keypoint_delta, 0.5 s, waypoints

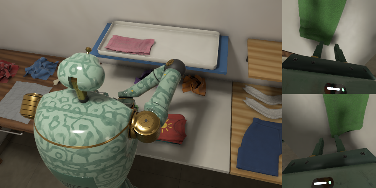R -108 1163 859, 3 99 12, 25 -13 96, 36. L -313 1164 938, 3 99 13, -23 13 -96, 36. Base. Camera 1217, -3 74 67, 100 4 0

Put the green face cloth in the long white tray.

R500538519 L498536507501500500501501500 B500500500
